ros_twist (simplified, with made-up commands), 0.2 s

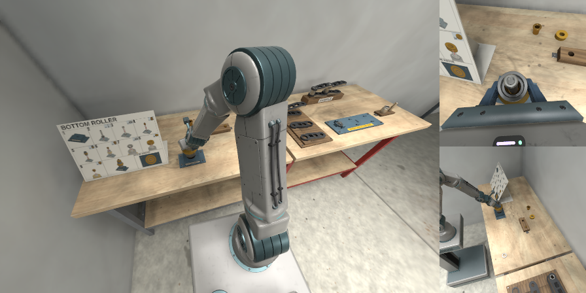R 541 176 134, 60 22 -77, 34 -94 0, 58. Base. Camera 1 133 699, 64 -15 -75, -23 -97 0

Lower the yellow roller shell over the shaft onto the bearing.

twist: {linear: {x: 0.001, y: 0.000, z: -0.002}, angular: {x: -0.02, y: 0.02, z: 0.00}}
gripper: {position: 0.048}
cmd_vel: {linear: {x: 0.000, y: 0.000}, angular: {z: 0.00}}
